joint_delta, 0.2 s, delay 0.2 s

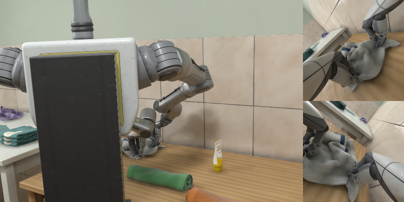R joints 64 43 -88 64 107 -26 -29, 759 -234 19, 1 1 -100, 65 76 1, 0, tips 19 51 133, 27 54 136, 6 48 131, -11 51 132. L joints 69 -5 -97 61 42 -86 128, 628 -144 19, 1 1 -100, -82 -57 -1, 0, tips 17 -42 135, 26 -56 136, 10 -57 136, -11 -52 132. Torso joints 792. Base. Camera -967 -155 592, 98 -4 -19, -5 -100 -5

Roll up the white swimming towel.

R507508495514494501514520t496478501i498517500m501527505r500525501 L499499499498500501500500t507454474i493525487m496515492r500500500 B500500500
